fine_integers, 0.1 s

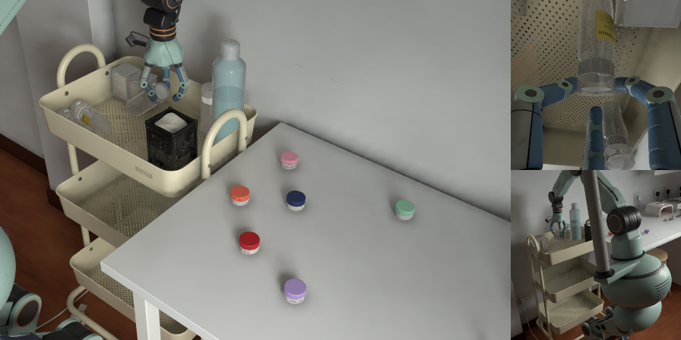R 549 -35 59, 0 0 -100, 91 -42 0, 45, tips 0 -31 147, 27 17 147, -25 15 146. Base. Camera -433 -831 821, 69 37 -62, 52 -85 6
54858,-3503,5872,26418,16981,-59,4509,0,-3098,14677,2682,1704,14693,-2481,1479,14577,0,0,0

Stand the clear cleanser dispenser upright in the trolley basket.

54807,-2655,8769,26442,16989,-88,3001,0,-2824,14594,2418,1307,14607,-2491,1501,14572,-5,0,0
